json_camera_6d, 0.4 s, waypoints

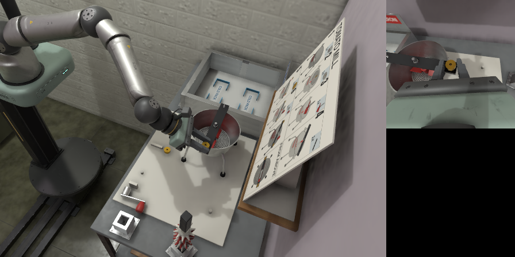R 39 53 904, 77 47 43, -12 77 -63, 30. Base. Camera 918, 7 -63 -78
{"arm": {"position": [0.039, 0.053, 0.904], "rotation": [0.625, -0.429, -0.652, -0.123, 0.770, -0.626], "gripper": 0.030}, "base": [0.000, 0.000, 0.000]}

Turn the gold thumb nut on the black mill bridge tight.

{"arm": {"position": [0.038, 0.043, 0.892], "rotation": [0.477, -0.516, -0.712, -0.067, 0.786, -0.615], "gripper": 0.030}, "base": [0.000, -0.001, 0.000]}
